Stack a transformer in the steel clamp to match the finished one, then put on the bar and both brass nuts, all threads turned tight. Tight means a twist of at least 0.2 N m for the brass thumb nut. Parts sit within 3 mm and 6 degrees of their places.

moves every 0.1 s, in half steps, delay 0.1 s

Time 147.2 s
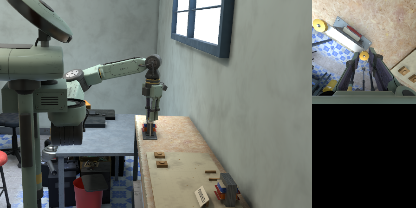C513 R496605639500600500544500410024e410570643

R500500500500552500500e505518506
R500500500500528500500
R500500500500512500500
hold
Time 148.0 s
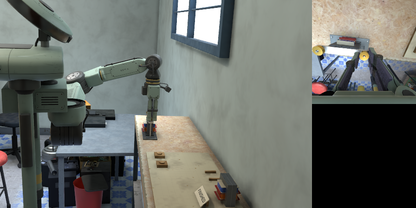C513 R496605639500600500525500403031e411573644

R500500498500436500500
R500500498500414500500e487468487
R500500500500396500500
R498498500500388500500e493482491
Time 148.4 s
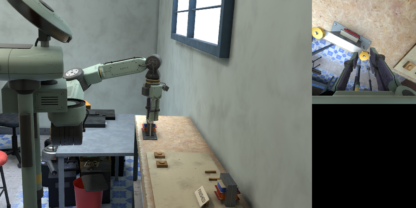C513 R496605639500600500577500436032e409566642

R500500500500386500500
R500500500500388500500e500500500
R500500500500390500500
R500500500500388500500e500500500
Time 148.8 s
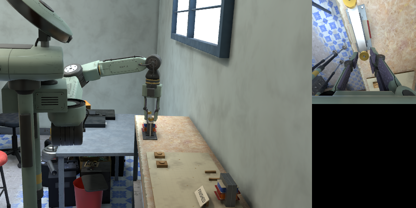C513 R496605639500600500599500517032e409565641

R500500500502386500500e500500500
R502500498500386500500e502500500
R500500500500388500500e502506502
R500500500500386500500e500502500
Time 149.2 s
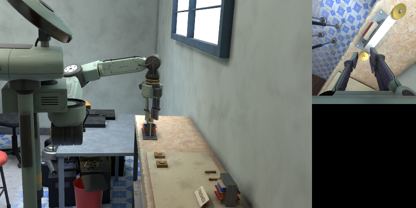C513 R496605639500600500560500580032e409565641

R500500500500386500500e500500500
R500500500500386500500e500494498
R500500500500386500500e502504502
R500500500500386500500e502500500
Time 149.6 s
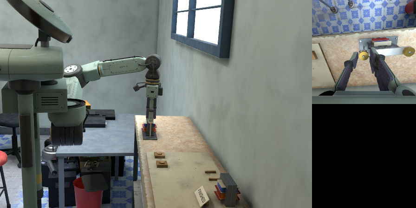C513 R496605639500600500468500595032e409565641

R502500500500388500500e502504502
R500500500500386500500
R500500500500386500500e500500500
R500500500500384500500e502506502
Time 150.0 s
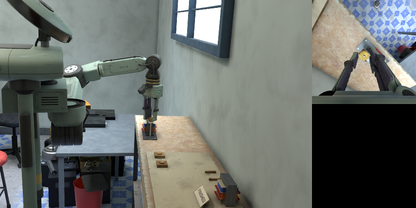C513 R496605639500600500408500538032e409564641

R500500500500386500500e500504502
R500500500500386500500e498496498
R500500500500390500500e498496498
R500500502500406500500
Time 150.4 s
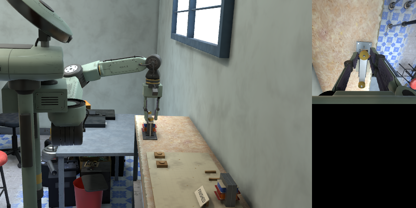C513 R496605639500600500406500465032e409564641

R500500502500422500491e498496498
R500500500500450500500e502508504
R500500500500474500500e503512506
R500500500500496500500
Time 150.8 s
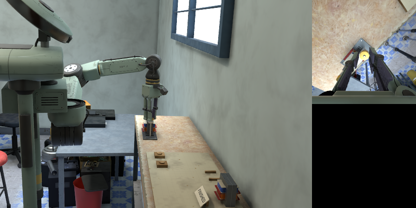C513 R496605639500600500436500424025e409565641

R500500500500514500500
R500500500500540500497
R500500500500564500500
R500500500500590500500e509526511
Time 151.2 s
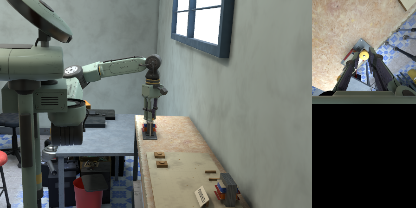C513 R496605639500600500417500444024e410569643

R500500500500606500500e505516506
R500500500500612500500e498498500
R500500500500610500500e500500500
R500500500500614500500e498496498
